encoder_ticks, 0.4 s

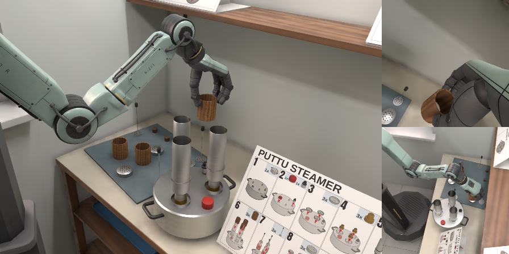R joints 81 29 100 2 -92 -3, 211 -632 322, 0 -1 -100, 23 -97 1, 51, tips 20 22 148, 27 93 150, 5 92 149, -16 87 145. Torso joints 827. Base. Camera -641 -213 752, 80 -35 -49, -38 -92 3
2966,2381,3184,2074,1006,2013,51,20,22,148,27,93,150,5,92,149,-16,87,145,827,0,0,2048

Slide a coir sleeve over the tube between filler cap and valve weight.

3088,2406,3283,2146,868,1947,37,20,46,143,26,77,147,5,84,147,-16,87,146,827,0,0,2048
